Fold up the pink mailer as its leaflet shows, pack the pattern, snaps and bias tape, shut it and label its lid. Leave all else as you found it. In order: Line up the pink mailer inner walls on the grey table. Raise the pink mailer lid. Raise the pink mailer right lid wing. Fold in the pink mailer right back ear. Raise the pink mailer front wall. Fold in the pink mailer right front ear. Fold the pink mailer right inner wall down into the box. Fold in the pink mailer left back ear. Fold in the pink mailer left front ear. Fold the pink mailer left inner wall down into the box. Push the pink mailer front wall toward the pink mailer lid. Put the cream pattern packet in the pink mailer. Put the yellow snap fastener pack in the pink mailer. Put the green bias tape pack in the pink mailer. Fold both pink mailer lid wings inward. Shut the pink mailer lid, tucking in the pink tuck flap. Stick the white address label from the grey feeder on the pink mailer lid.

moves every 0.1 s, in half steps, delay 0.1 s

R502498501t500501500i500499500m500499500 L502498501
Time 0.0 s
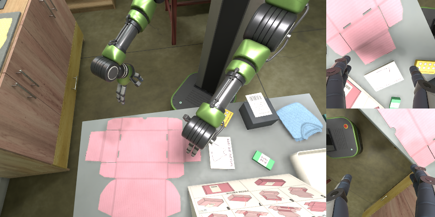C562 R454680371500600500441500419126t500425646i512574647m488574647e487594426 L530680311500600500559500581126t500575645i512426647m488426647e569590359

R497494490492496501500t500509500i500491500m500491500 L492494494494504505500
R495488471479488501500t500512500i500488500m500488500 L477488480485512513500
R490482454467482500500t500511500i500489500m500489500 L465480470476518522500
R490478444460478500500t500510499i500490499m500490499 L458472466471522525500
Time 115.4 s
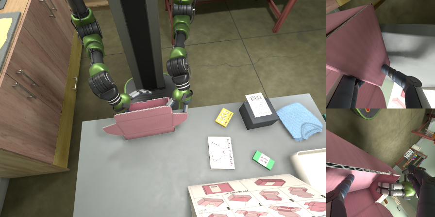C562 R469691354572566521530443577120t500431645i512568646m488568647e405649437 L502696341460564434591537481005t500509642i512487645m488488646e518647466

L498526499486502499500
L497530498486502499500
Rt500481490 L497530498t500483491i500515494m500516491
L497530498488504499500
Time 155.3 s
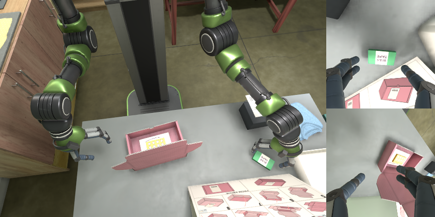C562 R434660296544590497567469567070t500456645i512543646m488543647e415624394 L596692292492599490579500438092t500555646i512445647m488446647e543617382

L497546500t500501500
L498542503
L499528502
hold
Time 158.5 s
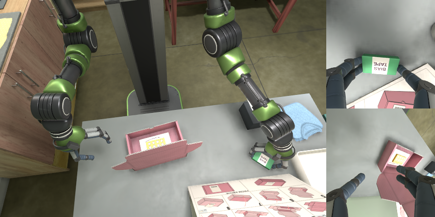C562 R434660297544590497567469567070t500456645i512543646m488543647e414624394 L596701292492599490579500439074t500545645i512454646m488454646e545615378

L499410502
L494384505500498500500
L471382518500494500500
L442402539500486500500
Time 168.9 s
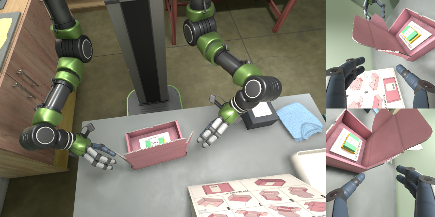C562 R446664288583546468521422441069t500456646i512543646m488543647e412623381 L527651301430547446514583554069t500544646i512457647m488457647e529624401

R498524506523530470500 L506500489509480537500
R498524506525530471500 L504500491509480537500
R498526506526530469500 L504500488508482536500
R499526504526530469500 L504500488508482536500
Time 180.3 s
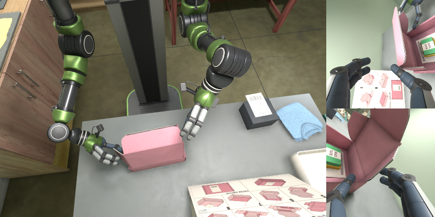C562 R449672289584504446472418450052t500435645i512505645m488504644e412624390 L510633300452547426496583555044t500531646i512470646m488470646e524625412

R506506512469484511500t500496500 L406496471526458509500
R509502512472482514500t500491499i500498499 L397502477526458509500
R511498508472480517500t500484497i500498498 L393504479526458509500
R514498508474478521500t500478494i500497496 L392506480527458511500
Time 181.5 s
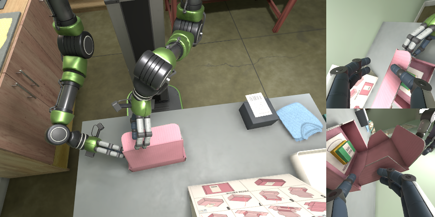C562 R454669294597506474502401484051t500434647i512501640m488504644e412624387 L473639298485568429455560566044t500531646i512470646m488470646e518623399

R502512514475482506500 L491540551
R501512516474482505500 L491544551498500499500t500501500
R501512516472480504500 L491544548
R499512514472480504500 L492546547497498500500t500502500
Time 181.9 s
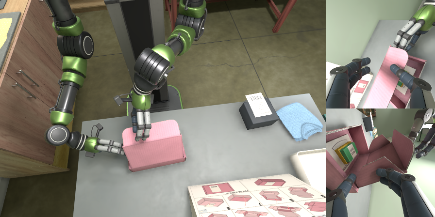C562 R454669297599504484504400497050t500435647i512499639m488504644e412624387 L472645306485568428455560566043t500530645i512470646m488470646e521624407

R499510512478484503500 L493550535497498500500t500503500
R500510507t500498498i500506506m500502501 L496558522
R498510503493496500500t500496497i500507506m500504503 L499560504500500500500t500504500
R496510502495498496500t500494495i500508506m500507504 L502556491504502501500t500505501
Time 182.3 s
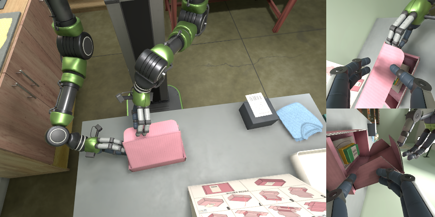C562 R454670299600503492504401509048t500437647i512500641m488503643e412623386 L471653311486567427454561565043t500529645i512470646m488470646e524625415

R490508503494494485500t500489494i500510506m500506503 L503546490
R484508505491492473500t500483493i500512506 L504534495506504499500t500505501
R484510505492492471500t500478493i500511505m500502500 L503542500509504502500m500499501
R486510502494494478500 L502548501512504501500t500495500i500503500m500503501
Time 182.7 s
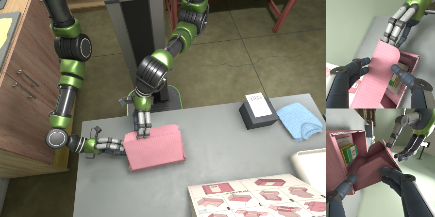C562 R453670299600493495494401514054t500437644i512508647m488509647e411623383 L471658311485568428455560566047t500533645i512470646m488467645e525625415

Rt500497502i500494497m500495498 L502556501515504504500t500488497i500508498m500508500
R498512503t500496502i500490494 L498552503514506505500t500480494i500514497m500516498
Rt500496502i500491495 L498540503512506504500t500481494i500514497m500517498
Rt500490499i500497498 L496524502t500494498i500505499m500509499
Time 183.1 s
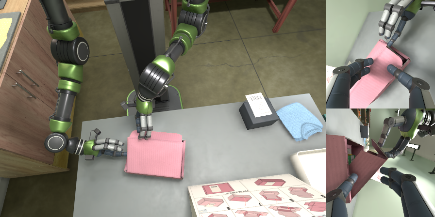C562 R451671299599486497486402516049t500438648i512505645m488505645e409622379 L471666312483572433456555571026t500519642i512479644m488473644e524625415

Rt500484495 Lt500505502i500497501m500499501
Rt500479491 Lt500511504i500492502m500494502
Rt500481491 Lt500511504i500492502m500495502
R502506504t500484492 Lt500510503i500493501m500494502
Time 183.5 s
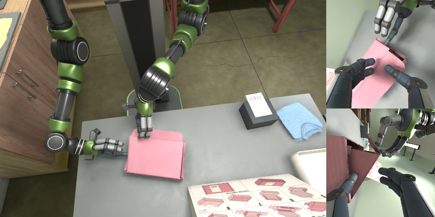C562 R451670299599486497486402516050t500436648i512504644m488504645e409622379 L471668313482574435456553572023t500518642i512478645m488479644e524625415

Rt500485491 Lt500508503i500495501m500493503
Rt500484491 Lt500507502
Rt500482492 Lt500506502i500498501
Rt500477492 Li500498500m500492502
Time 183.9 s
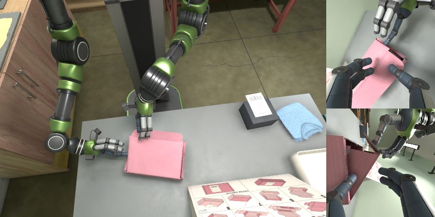C562 R451670299599485497485402517051t500436644i512504644m488504645e409622379 L471668313482574435456553573033t500525644i512472646m488479644e524625415

Rt500481495 Lt500504501
R498510503t500486498 L499500494497502500500i500499500m500492502
R496514502t500489499 L498492496494508501500t500504500i500499500m500491502
R497516500t500489499 L498486499492514501500t500505500i500498500m500490502
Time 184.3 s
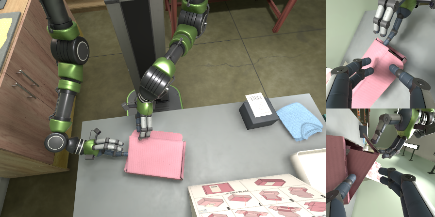C562 R451670299599485497485402517051t500436646i512504644m488504645e409622379 L471668314481574435457553573036t500528645i512471646m488478644e524625415

Rt500485497 L500480500490518500500i500497500
Rt500480493 L500478503490518500500t500504501
Rt500474489 L501476506490518500500t500503501
Rt500478490 L501478506490518500500
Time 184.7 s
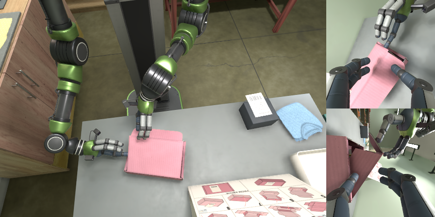C562 R451671299599485497486402516048t500439649i512504644m488504645e409622378 L470665314475570433463557574047t500532645i512468646m488469646e525625416

Rt500480491 L499478504488518499500
Rt500481491 L499478504488518499500
Rt500479490 L499478504488518499500t500501500
Rt500476490 L499480504491516498500
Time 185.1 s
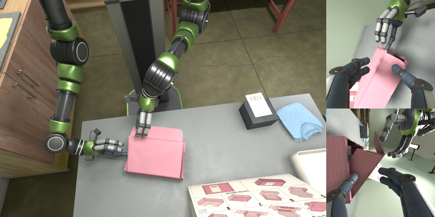C562 R451671299599485497485402516048t500439646i512504644m488504645e409622378 L470662314469566432471562573048t500534646i512468646m488469646e525625418

Rt500472489 L499486504
Rt500471489 L500492503498506499500
hold
Rt500472489 L500500500t500499500
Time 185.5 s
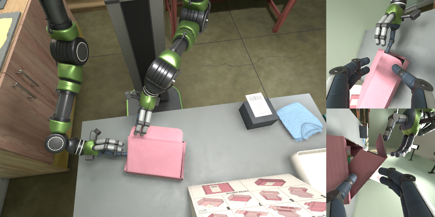C562 R451670299599484497485402516050t500437645i512504644m488504645e409622378 L470659315465564432476564573049t500534646i512468646m488469646e526624419

hold
Rt500474490
hold
Rt500473489 L500502497
Rt500472488 L501502496
Rt500471488
Rt500470487
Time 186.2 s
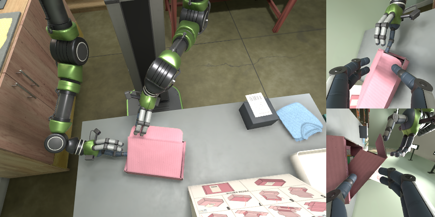C562 R451670299599484497485402516051t500436646i512504644m488504645e409622378 L470659315465564432476564573048t500533646i512468646m488469646e526625419

Rt500469486
hold
hold
L501512498
L502522497
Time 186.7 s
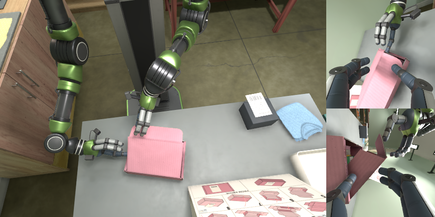C562 R451670299599484497485402516052t500435646i512504644m488504645e409622378 L470659315465564432476564573048t500533646i512468646m488469646e526625418

L502532494499500502500
Rt500470486 L502534491497498500500
L500532487
Rt500471486 L499530482
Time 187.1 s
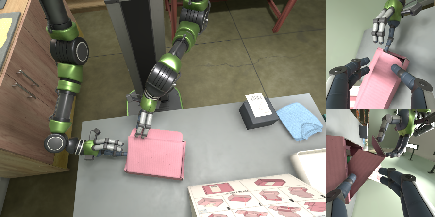C562 R451670299599484497485402516052t500435646i512504644m488504645e409622378 L470664314465564431476564572047t500533645i512468646m488469646e526625419

L497528478500500500500
L497526475503502500500t500501500
L496526472507504500500
L496522472511506498500
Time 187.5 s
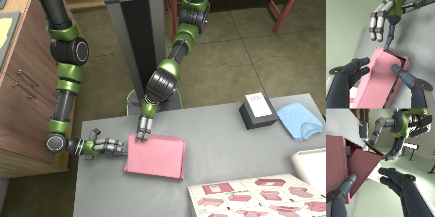C562 R451670299599484497485402516052t500435646i512504644m488504645e409622378 L470668311465564432476564573048t500533645i512468646m488469646e525625417

L497518478
Rt500470486
hold
Rt500469486
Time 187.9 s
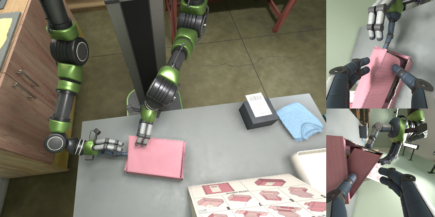C562 R451670299599484497485402516052t500435646i512504644m488504645e409622378 L469671309463567436478561576048t500534645i512468646m488469646e523625412

hold
Lt500499500
Rt500471486 L499504494506502499500
Rt500472486 L497508490517508498500
Rt500474487 L497510488527512498500
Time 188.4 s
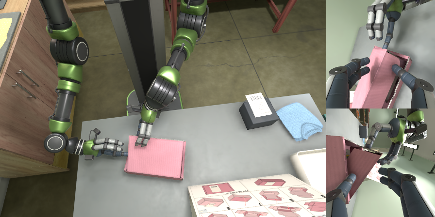C562 R451670299599484497485402516052t500434647i512504644m488504645e409622378 L469671309463569437479560577048t500533645i512468646m488469646e523625411

Rt500475488 L497514488531516499500
Rt500475488 L497518490
L498528499506504499500t500499501
R499510502t500472488 L502534507492496501500
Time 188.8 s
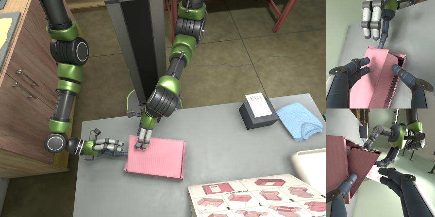C562 R451670299599484497485402516050t500436646i512504644m488504645e409622378 L469673308459577451485548587048t500533645i512468646m488468646e520624402

R500506503500500503500t500470487 L503538515484492501500
R500502503 L504532521
R499498502500500500500t500470487 L505522526490496500500
R497496500t500471486 L505512526m500502500
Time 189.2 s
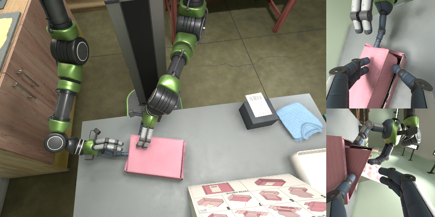C562 R451669299599484497485403516054t500432645i512504644m488504645e409622378 L469678310461574445482553583050t500534646i512468646m488466647e521624407

R493496502t500473487 L505508526
R482492501502502504500t500478488 L505510524m500506500
R462484504504502505500t500482490 L503518520506500499500m500508499
R453478502509506512500t500490494 L502524514506502499500t500501499m500510499
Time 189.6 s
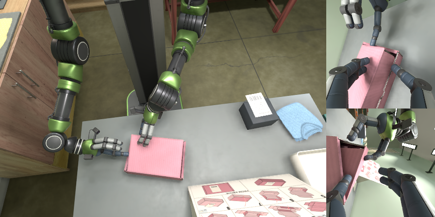C562 R450667299598483497483403516063t500424643i512504644m488504645e409622379 L470680313461573443482554582050t500532646i512468646m488462647e523625412

R461478498517510518500t500501499 L502528511508502499500m500511499
R477476490525514524500t500515507 L502528511507502500500m500510499
R493480487529516525500t500516507 L503528510507502500500
R501484486531518526500t500512505 L503528510507504500500m500508499
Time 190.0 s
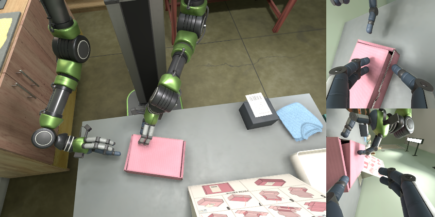C562 R444664298599493491494400507063t500424642i512504644m488504645e409623383 L470684315461575447483551584048t500533645i512468646m488468647e523625411

R502486484531518526500 L502530507
R503486482531518526500 L502524507506502499500
R502488481531518526500t500501501 L502518504
R503490487527516521500 Lm500504499
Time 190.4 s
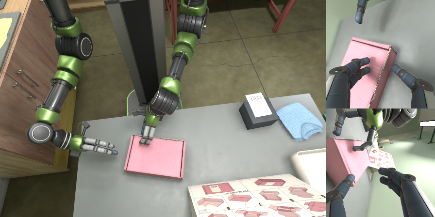C562 R444662295598510481508401490054t500433645i512504644m488504645e411624387 L470688316460576449484549586048t500533645i512468646m488469646e522625410

R502494491
hold
Lm500505500
hold
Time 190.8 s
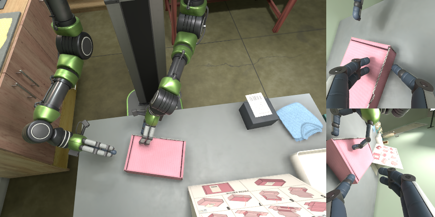C562 R444662294595519477514403479054t500433646i512504644m488504645e411624387 L470688316460576449485549586048t500533645i512468646m488468645e522625410

Lm500505501
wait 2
R502498501 Lm500505501
R503498500
Lm500505501
hold
Lm500505501
R502500501
hold
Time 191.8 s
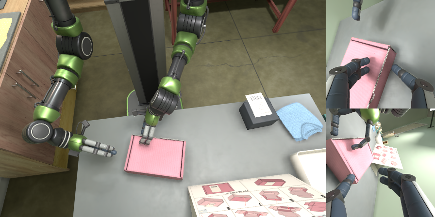C562 R444661293595519477514403480054t500433646i512504644m488504645e411624387 L470688316460576449485550585048t500533645i512468646m488468647e522625410

R502500501502500501500t500504500i500511503m500511502 L503504502t500496500i500504500m500507500
R508504499510506510500t500512500 L504484508t500489500i500511500m500513500
R515508497519512517500 L515462514503500500500t500489501i500511501m500512500
R522512494527518523500t500511500 L549452515499498494500t500497500i500502500m500506499
R524514495531520526500t500511500 L587456511496496489500t500486495i500511497m500512496
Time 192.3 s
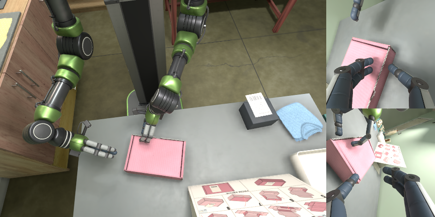C562 R446663293593526475519406473054t500443646i512514646m488514647e411624387 L471685317461577450485549586030t500524646i512477647m488477647e523625411

R525514497532520527500t500511500 L621470507492494484500t500475489i500520493m500520493
R524514495532518527500t500511500 L637480502491492483500t500495499i500504499m500504499
R523514493532520527500t500511500 L644486499490492480500t500491498i500508498m500508498
R524516491532520527500t500512500 L645488498490492480500t500514506i500490504m500490504
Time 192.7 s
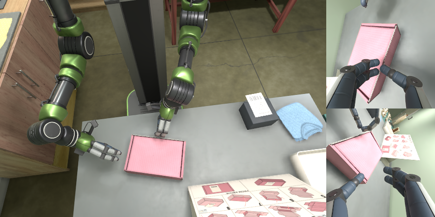C562 R449665292585544471528416454042t500456646i512514647m488515647e413624386 L490680318468577445486553584004t500510640i512488643m488489643e524625418

R523516493532520527500t500512500 L646488500490492480500t500510504i500493503
R523514493532518527500t500512500 L646488500490492480500
R523514493532518527500t500513500 L646488500490492480500
R523514493531518526500t500513500 L646488500490492477500
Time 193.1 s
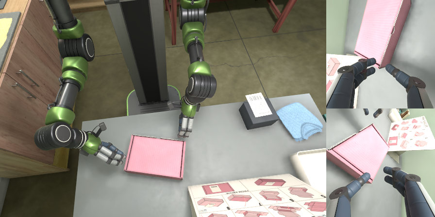C562 R453668290574561472533430437028t500470646i512514647m488515647e414623382 L513678317478577440489559580022t500520645i512481646m488481646e523624422

R516510495524514518500 L646488500490492477500
Rt500507497i500494498m500494498 L646488503489492479500
Rt500504500i500501500m500500499 L646488510490492480500
Rt500507497i500496498m500495498 L643488521489492482500
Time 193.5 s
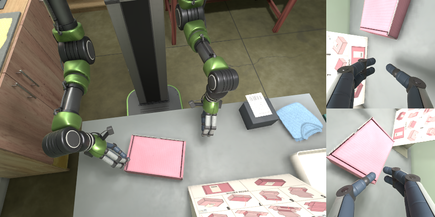C562 R455670289565571475535442426014t500482645i512512646m488513646e416621376 L537676317489576435493564576023t500521645i512481647m488480647e521624423

R500498503t500514495i500491496m500490496 L640490534489490482500
Rt500501501i500502501m500502501 L635492550488490483500
Rt500501500i500499500m500500501 L629496568488488486500
Rt500493504i500507503m500507503 L620498584488488489500
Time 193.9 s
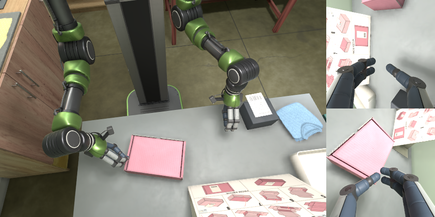C562 R455670289565571475535442426003t500489643i512509645m488509645e416621376 L560675323499572431495569572023t500521645i512481647m488480647e519624423

L608500600489488492500
Rm500504501 L597500610490488493500
L587502620491488496500
L582502623490488497500
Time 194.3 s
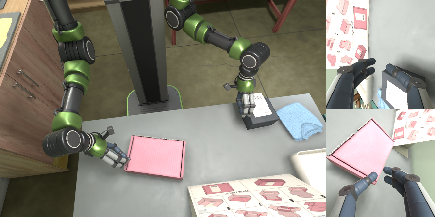C562 R455670289565571475535442426013t500484646i512514647m488514647e416621376 L577675338506568427494574567023t500521645i512481647m488480647e512623425

L574506627490490497500
L566512631488490496500
L552524636488492496500
L538530632488492496500
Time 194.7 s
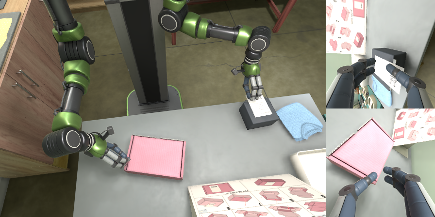C562 R455670289565571475535442426013t500484646i512514647m488515647e416621376 L589676358511563423491578562023t500521645i512481647m488480647e505622422

L523526598491494498500
hold
L504506521498498499500
hold
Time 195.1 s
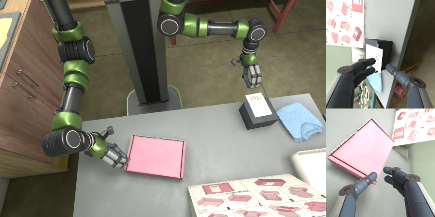C562 R455670289565571475535442426013t500484646i512514647m488515647e416621376 L593680373514559420490581558023t500521645i512481647m488480647e502622416

hold
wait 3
R498500503 L499498504
hold
hold
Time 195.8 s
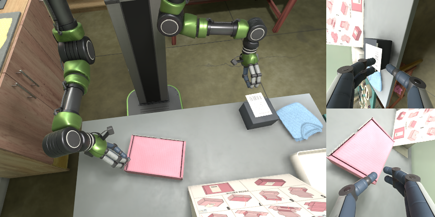C562 R455670289565571475535442426013t500484646i512514647m488515647e416621376 L593680373514559420490581558023t500521645i512481647m488480647e502622416

R497498500
hold
R499498502
hold
L502504497493500500500
L506516489481500498500
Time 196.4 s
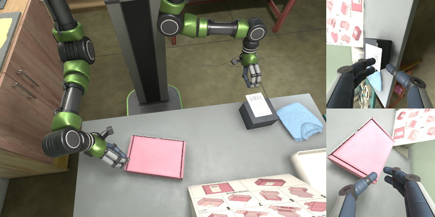C562 R455670289565571475535442426013t500484646i512514647m488515647e416621376 L593680373514559420490581558023t500521645i512481647m488480647e502622416

L509526482469500494500
L510532477462500494500
L512530474463500492500
L510524470468498493500
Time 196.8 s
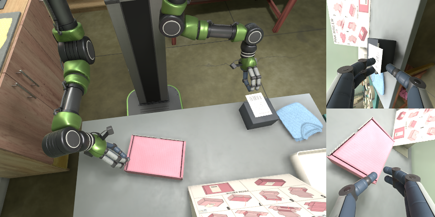C562 R455670289565571475535442426013t500484646i512514647m488515647e416621376 L594683370515545412492589544023t500521645i512481647m488480647e503622415

L509516469474498495500
L507510468480498497500
L505504474487500497500
L502502484
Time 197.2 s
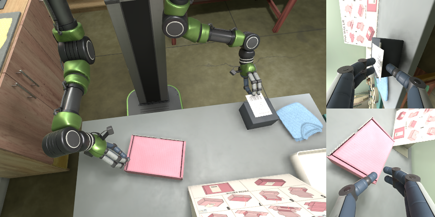C562 R455670289565571475535442426013t500484646i512514647m488515647e416621376 L596686364517531406495595531023t500521645i512481647m488480647e506623414

hold
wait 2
Lt500496500i500504500m500504500
Li500505500m500505500
Lt500496500m500505500
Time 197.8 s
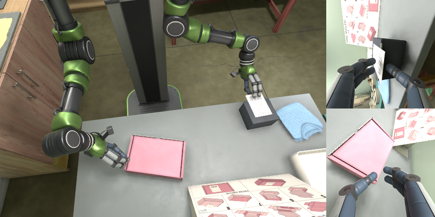C562 R455670289565571475535442426013t500484646i512514647m488515647e416621376 L596686363517529406495596529020t500519645i512482647m488482647e507623415

Lt500496500i500505500m500505500
Lt500496500i500505500m500505500
Lt500496500i500505500m500505500
Lt500496500i500505500m500505500
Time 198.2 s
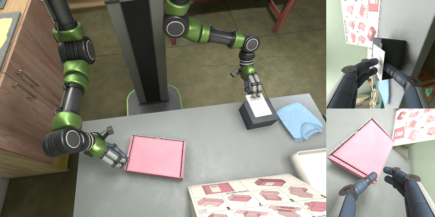C562 R455670289565571475535442426013t500484646i512514647m488515647e416621376 L596686363517529406495596529010t500514645i512488647m488487647e507623415

Lt500496500i500505500m500505500
Lt500496500i500505500m500505500
Lt500496500i500505500m500505500
Lt500496500
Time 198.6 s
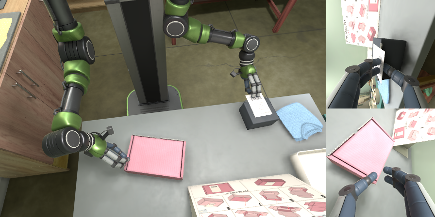C562 R455670289565571475535442426013t500484646i512514647m488515647e416621376 L596686363517529406495596529000t500510646i512493647m488493647e507623415

Lt500499499i500502499m500502499
Lt500496498i500504498m500504498
Lt500493497i500506497m500506497
Lt500491496i500507497m500507497
hold
